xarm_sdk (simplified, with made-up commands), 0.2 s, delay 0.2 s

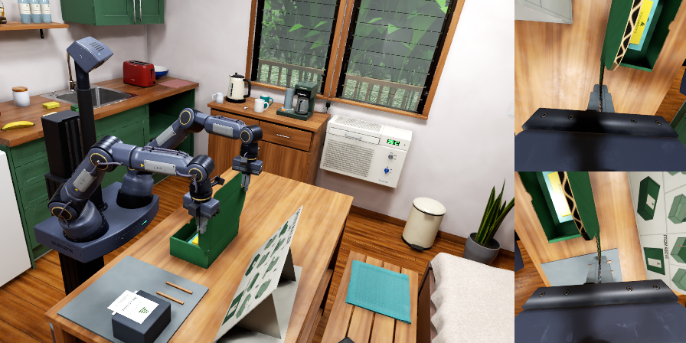R 595 -156 201, 1 7 -100, 99 -12 0, 2. L 597 173 201, 1 -7 -100, -99 -11 0, 2. Base. Camera 1081 -999 899, -32 84 -44, 91 39 10
right.set_servo_cartesian([595.2, -156.0, 201.4, -179.9, -4.0, 82.9])
right.set_gripper_position(15)
left.set_servo_cartesian([596.8, 173.1, 201.3, 180.0, -3.9, -83.7])
left.set_gripper_position(15)
base.move(0.0, 0.0, 0.0)

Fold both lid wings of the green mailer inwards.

right.set_servo_cartesian([578.1, -150.6, 201.7, -180.2, -4.0, 64.4])
right.set_gripper_position(3)
left.set_servo_cartesian([579.8, 168.3, 201.5, 180.1, -3.9, -65.1])
left.set_gripper_position(0)
base.move(0.0, -0.1, 0.0)
